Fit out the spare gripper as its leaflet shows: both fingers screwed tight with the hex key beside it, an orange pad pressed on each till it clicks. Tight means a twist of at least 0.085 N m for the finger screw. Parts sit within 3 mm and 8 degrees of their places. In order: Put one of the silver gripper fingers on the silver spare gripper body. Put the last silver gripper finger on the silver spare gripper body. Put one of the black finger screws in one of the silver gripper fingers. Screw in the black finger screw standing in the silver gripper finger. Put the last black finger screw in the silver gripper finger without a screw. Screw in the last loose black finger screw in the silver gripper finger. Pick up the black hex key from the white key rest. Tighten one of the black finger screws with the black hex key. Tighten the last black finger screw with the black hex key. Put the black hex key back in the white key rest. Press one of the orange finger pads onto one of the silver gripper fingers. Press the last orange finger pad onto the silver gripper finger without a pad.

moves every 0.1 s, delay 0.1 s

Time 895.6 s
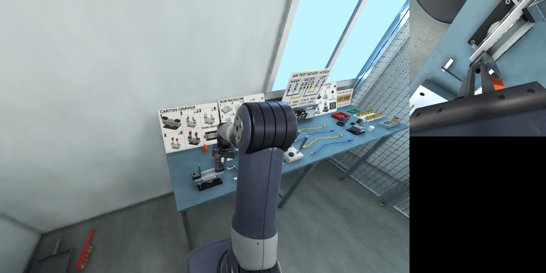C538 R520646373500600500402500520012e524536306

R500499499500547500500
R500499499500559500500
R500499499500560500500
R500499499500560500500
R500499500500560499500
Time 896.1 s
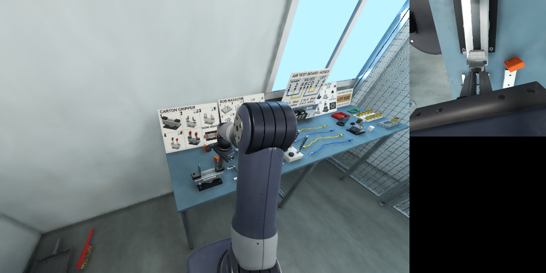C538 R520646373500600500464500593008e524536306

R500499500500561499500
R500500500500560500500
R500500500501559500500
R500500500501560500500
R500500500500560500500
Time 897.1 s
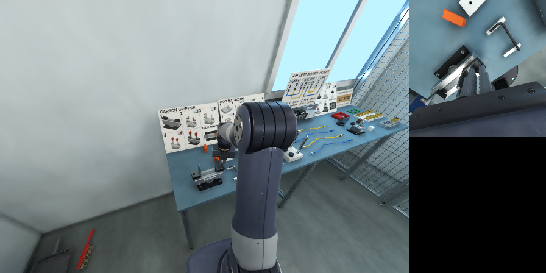C538 R520646373500600500596500471008e524536306

R501500501500561500500
R501500501500560499500
R501500501500560499500
R501500501501560499500
R501500501501560499500
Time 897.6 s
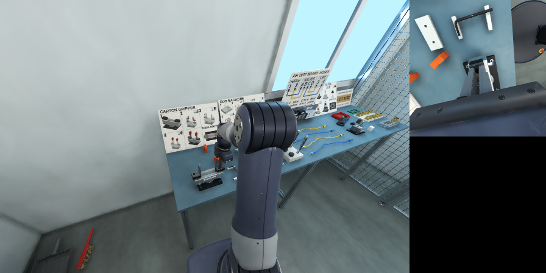C538 R520646373500600500515500401008e524536306

R501500500500559499500
R501500500500559500500
R501500500501560500500
R501500500501560499500
R501500500500556499500
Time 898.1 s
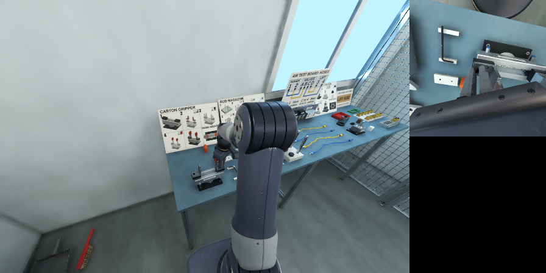C538 R520646373500600501418500443008e524536306

R501500499500536500500
R501500499500508500515
R501500499500477500506
R501500500500453500500
R500499500500441500500
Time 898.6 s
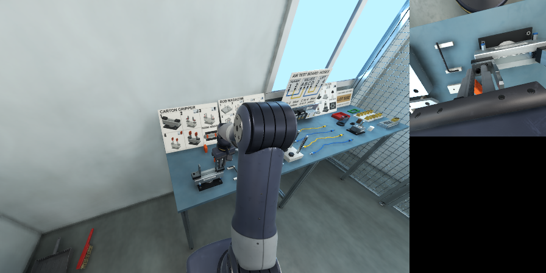C538 R520646373500600500421500439014e524536306

R500499499500440500500
R500499499500440501500
R501500499500441501500
R501500500500440500500
R500500500500440500500
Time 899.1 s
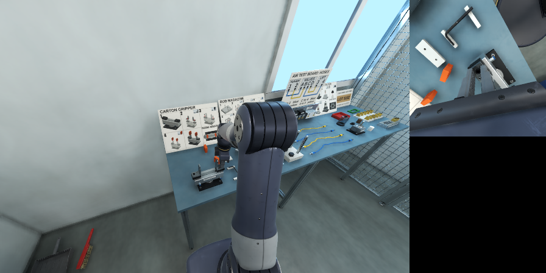C538 R520646373500600500520500402014e524536306

R500499499500440500500
R500499499500440500500
R500499499500440500500
R501500500499439501500
R501500500499440501500
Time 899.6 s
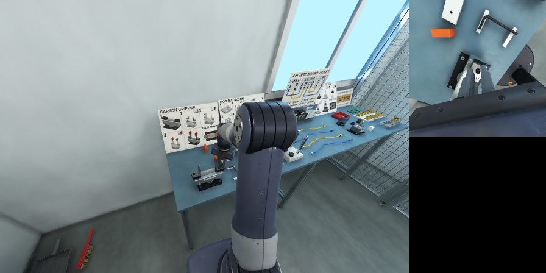C538 R520646373500600500597500476014e524536306

R501500499500441500500
R500499499500440500500
R500499499500440500500
R500500500500439500500
R500500499500440501500
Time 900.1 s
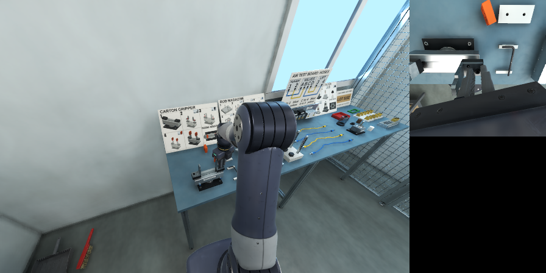C538 R520646373500600500564500577014e524536306

R501499500500441501500
R501499500500439500500
R501499499500439500500
R500500499500441500500
R500500499500441501500
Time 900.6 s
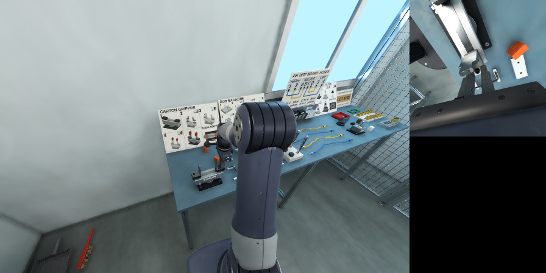C538 R520646373500600500459500591014e524536306

R500500500500444501500
R501499500500465500500
R501499500500487500500
hold
hold
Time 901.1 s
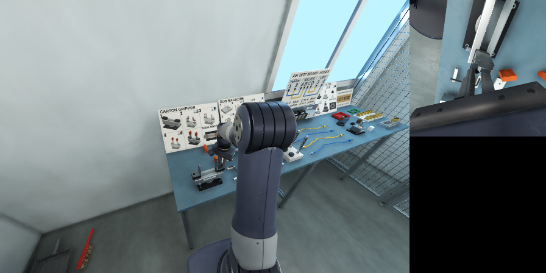C538 R520646373500600500418500558014e524536306

R500500499501525500485
R500500499501550499500
R500499499500559500500
R500499499500559500500
R500499500500561500500
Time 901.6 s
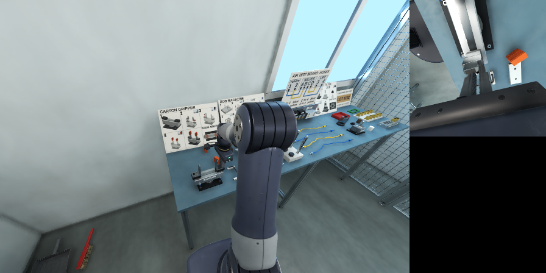C538 R520646373500600500485500599009e524536306

R500499500500560500500
R500499500500559500500
R500499500500560500500
R500499500500559500500
R500499501500559500500
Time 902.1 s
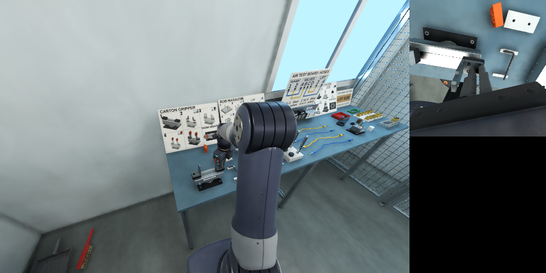C538 R520646373500600499588501548009e524536306

R500499501501560499500
R500500501501561499500
R500500501501560500500
R501500501501560500500
R501500501501560500500
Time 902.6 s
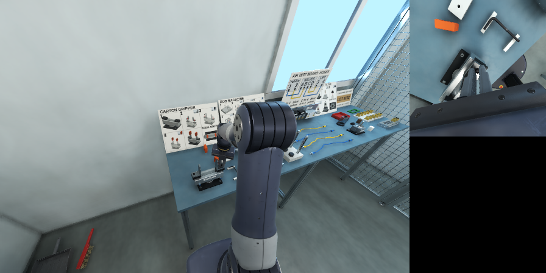C538 R520646373500600500587500451009e524536306

R501500501501561500500
R501500501500560500500
R501500501500559499500
R501500500500559499500
R501500500501560499500
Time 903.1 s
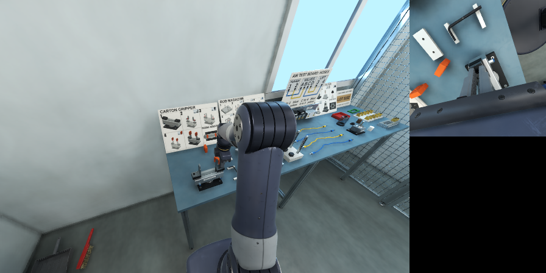C538 R520646373500600500494500400009e524536306

R501500500501561499500
R501500500501561499500
R501500500500560500500
R501500500500555500500
R501500499500535500500
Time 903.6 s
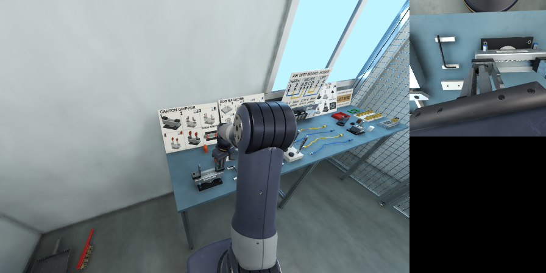C538 R520646373500600500408500461009e524536306

R501500499500508500515
R501500499500477500506
R501500500500453500500
R500499500500442500500
R500499499500440500500
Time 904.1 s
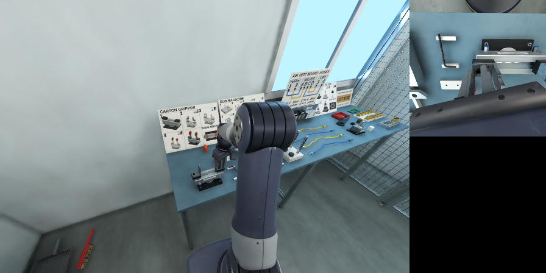C538 R520646373500600500436500423015e524536306

R500499499500440501500
R500500500500439501500
R501500500500439501500
R501499499500439500500
R500499499500440500500
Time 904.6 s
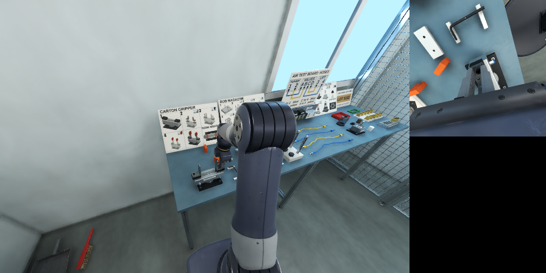C538 R520646373500600500541500409015e524536306

R500500499500440501500
R501500500500440501500
R501499500500440500500
R500499499500440500500
R500500499500440500500
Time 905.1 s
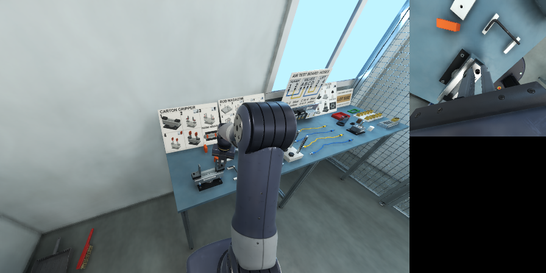C538 R520646373500600500600500497015e524536306

R500500499500440500500
R500499500500440500500
R501499500500440501500
R501500499500439501500
R501500499500441500500
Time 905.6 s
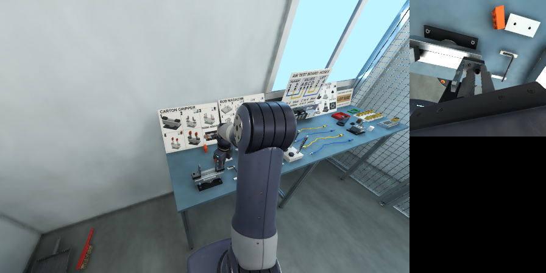C538 R520646373500600500546500589015e524536306

R500499499500441500500
R500499500500440500500
R500500500500439500500
R500500500500440500500
R501499499500445500500
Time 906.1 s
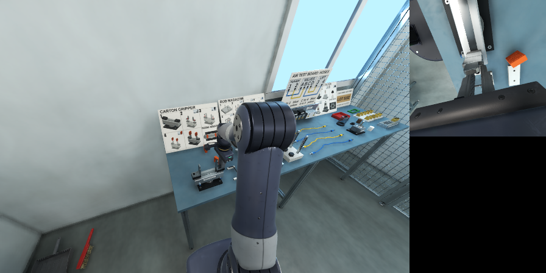C538 R520646373500600500440500580015e524536306

R501499499500465500500
R501500499500492500485
R500500500500523500500
R500500500500547500500
R500500500501558500500
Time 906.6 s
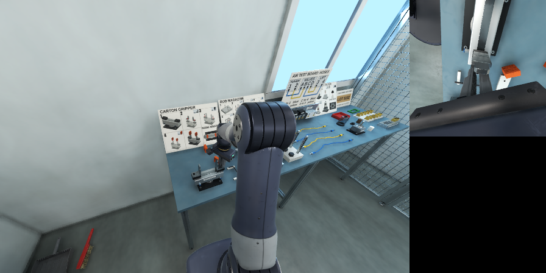C538 R520646373500600500443501582008e524536306

R500500500501561500500
R500500500500560500500
R500500500500560500500
R500500500500560500500
R500500500500561500500
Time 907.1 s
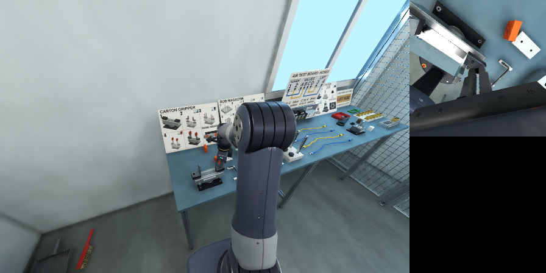C538 R520646373500600500550500587008e524536306

R500500500500561500500
R500500500500560500500
R500500500500559499500
R500500501500559499500
R500500501501560500500
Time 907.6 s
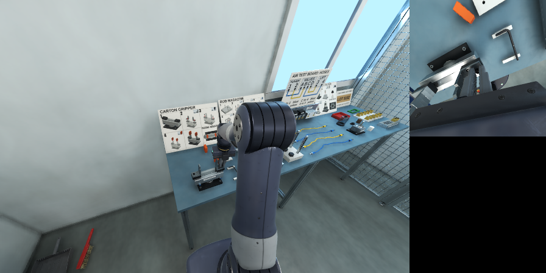C538 R520646373500600499600500493008e524536306

R501500501501560500500
R501500501501560500500
R501500500501561499500
R501500500500561499500
R501500500500559500500
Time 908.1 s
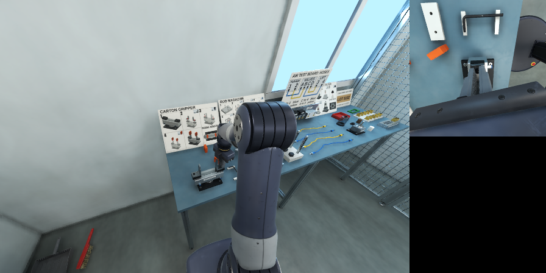C538 R520646373500600500536500407008e524536306

R501500500501559500500
R501500500501561499500
R501500500500561499500
R501500500500559500500
R501500500500560500500
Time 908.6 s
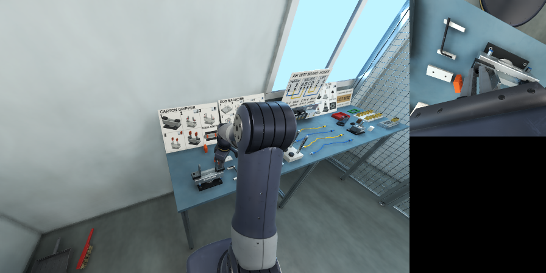C538 R520646373500600500433500426008e524536306

R501500500500557499500
R501500500500535499500
R501500500501512500514
R501500500501502500507
R501500500500500500500
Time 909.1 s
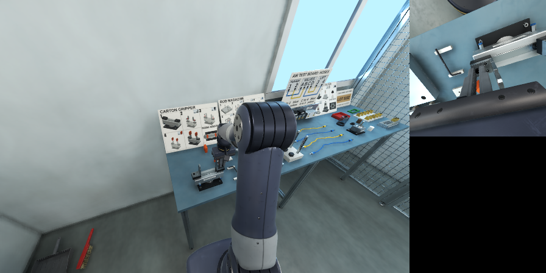C538 R520646373500600501404500472017e524536306

R500500499
hold
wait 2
R500499499500477500500
R500499499500453500500
R500500500500444500500
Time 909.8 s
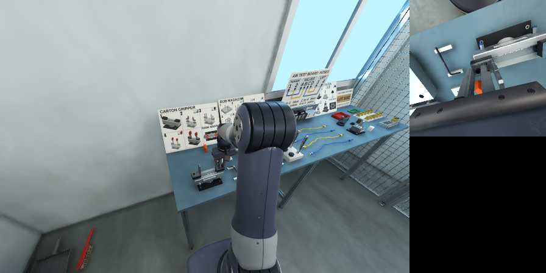C538 R520646373500600500413500450015e524536306

R501500500500445501500
R501499499500445501500
R501499499500444500500
R500500500500444500500
R500500500500443500500
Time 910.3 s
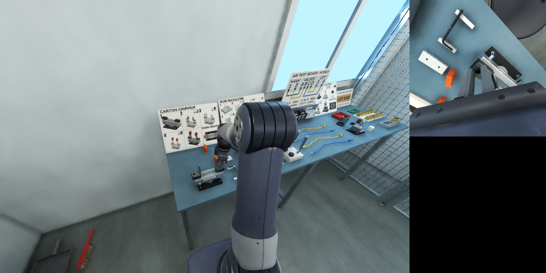C538 R520646373500600500499500400015e524536306

R500499499500444501500
R500499499500445501500
R501500499500444500500
R501500500500443500500
R500500499500444500500
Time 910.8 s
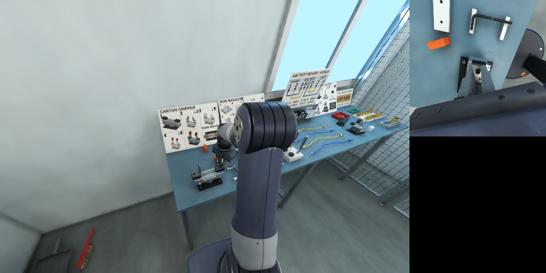C538 R520646373500600500586500449015e524536306

R500499499500444500500
R500499499500444500500
R501500500500444500500
R501500500500443500500
R501499500500444500500
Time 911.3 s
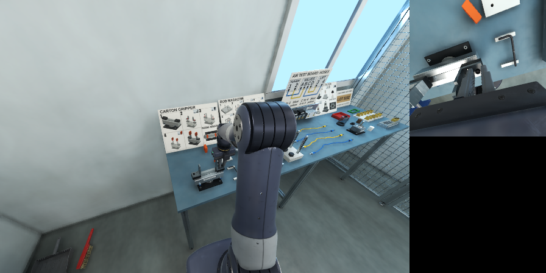C538 R520647373500600500587500549015e524536306

R500499499500444500500
R500500499500445500500
R500500499499444500500
R501500500499444500500
R501499500500443501500
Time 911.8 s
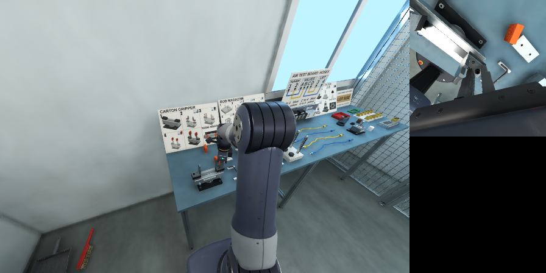C538 R520647373500600500502500600015e524536306

R501499499500447501497
R500499499500467500500
R500500500500489500497
hold
R500500500501500500497
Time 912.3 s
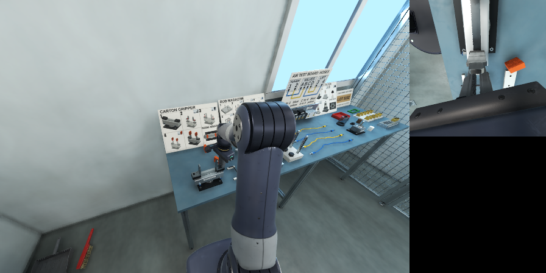C538 R520646373500600499444501583010e524536306

hold
R500500500500504500500
R500500500500524500500
R500500500500544500500
R500500500500554500500
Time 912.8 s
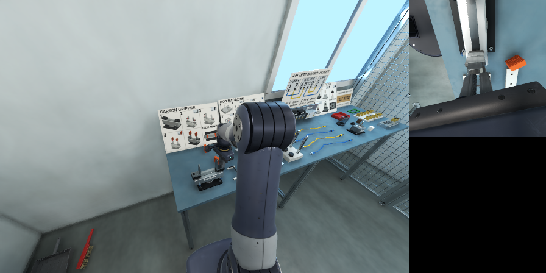C538 R520646373500600500465500593009e524536306

R500500500501556500500
R500499500501557500500
R500499500500557500500
R500499500500556500500
R500499500500556500500
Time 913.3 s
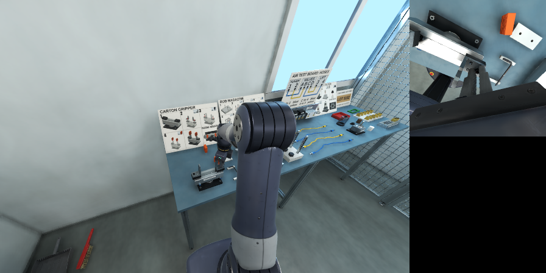C538 R520646373500600499563500578009e524536306

R500499500500556500500
R500499500500556500500
R500499501501556499500
R500499501501556499500
R501499501501555500500
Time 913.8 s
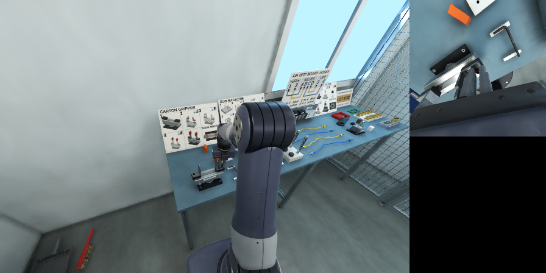C538 R520647373500600500599500485009e524536306

R501499501501556500500
R501499501501557500500
R501499500500556500500
R501499500500556500500
R500499500501556500500
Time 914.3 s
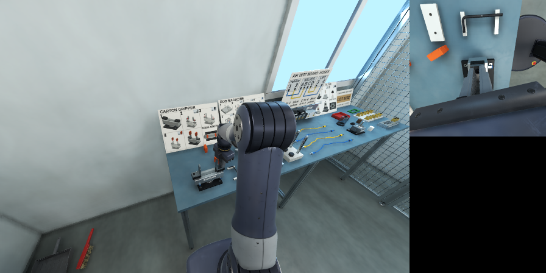C538 R520647373500600500537500407009e524536306

R500499500501556499500
R500500500500556499500
R500500500500556500500
R500500500501556500500
R501500500501556500500
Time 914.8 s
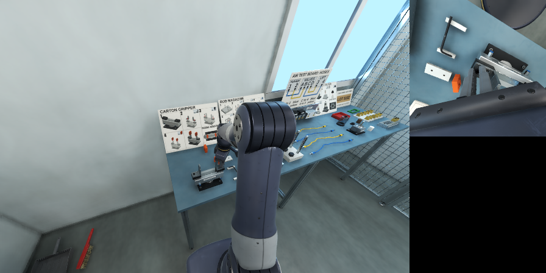C538 R520646373500600500438500422009e524536306

R501500500500553500500
R501499500500533500500
R501500500500512499508
hold
R500499499500500500500
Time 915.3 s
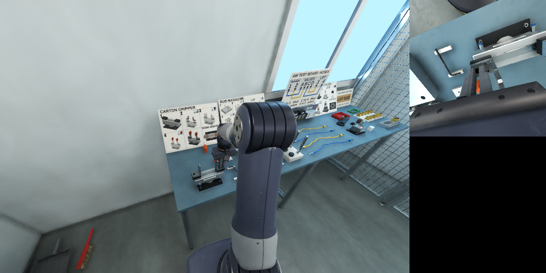C538 R520647373500600500404500472016e524536306

R500499499
hold
hold
R502489500499500501497
R506482500498500502500
R518496502494499507500
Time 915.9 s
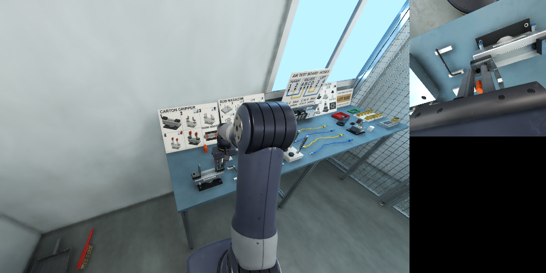C538 R521643373499600499404499472013e525535304

R530516505489499513500
R537528508489499518500
R539531508491499520500
R538530508495499521500
R534526508498499520500
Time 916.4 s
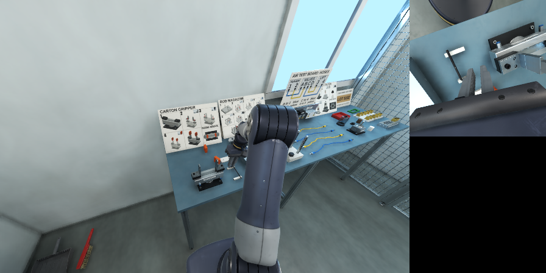C538 R538654376472594483409468472013e542548323

R526520506500499516500
R515512504501499510500
R507505501501500504500
R502501500501500501500
hold
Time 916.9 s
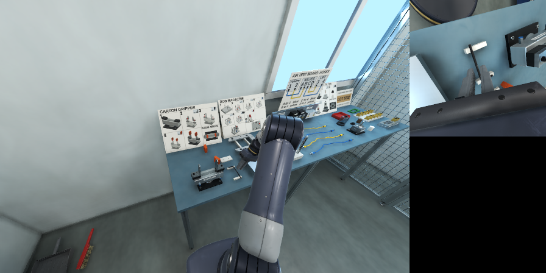C538 R547662379453586483419450471013e551557329

hold
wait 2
R499499499
hold
R499499499
hold
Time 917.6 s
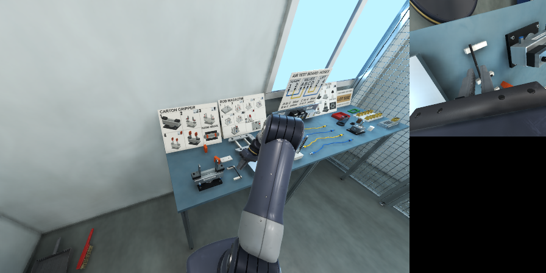C538 R547662379453587483419450471013e551556328

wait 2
R499503498
R498507496
R496510496
R495511496
R495510497
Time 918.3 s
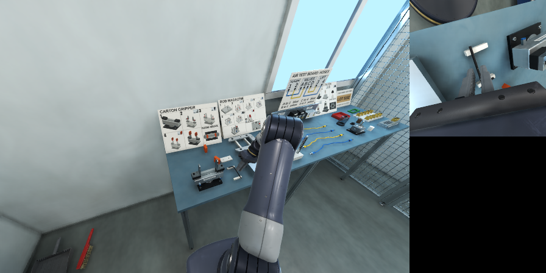C538 R546665378453587483419450471013e551557329

R496507498
R498503499
hold
hold
R500499498
R501500497500500500487
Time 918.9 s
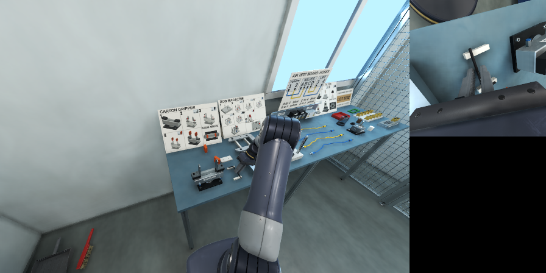C538 R545668377453587483419450471013e551558330

R501500497
hold
hold
R500498499
R499489499503499498500
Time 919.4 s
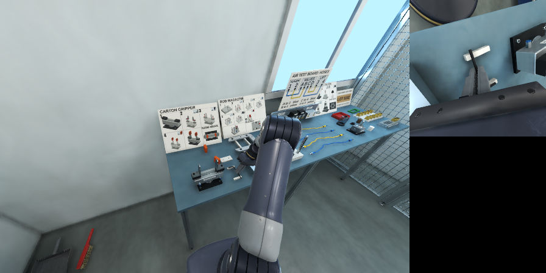C538 R545668377453587483419450471004e551558330

R498479499507498495500
R495472499519493489500
R492469499530487482500
R491468497536483477500
R491469497536481475500
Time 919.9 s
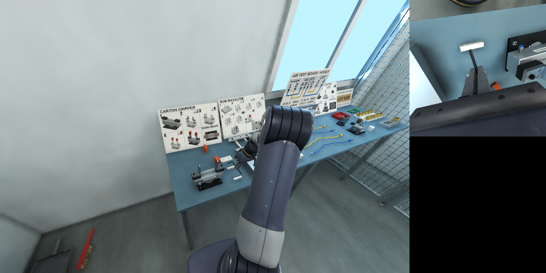C538 R542654377477596515418489443004e539539309

R492471497534480475500
R491472497533479474500
R490473497533479473500
R488474497532479472500
R488477495529480471500
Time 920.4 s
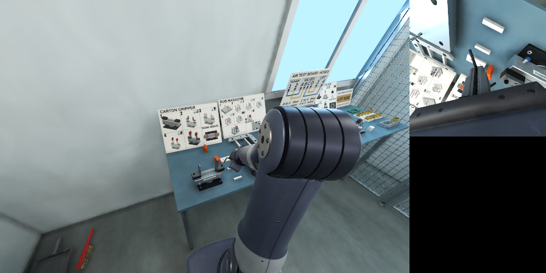C538 R537639375506574566458562434004e528529284

R487480494526481473500
R489490495518487480500
R494500498510493490500
R498503500504497496500
hold
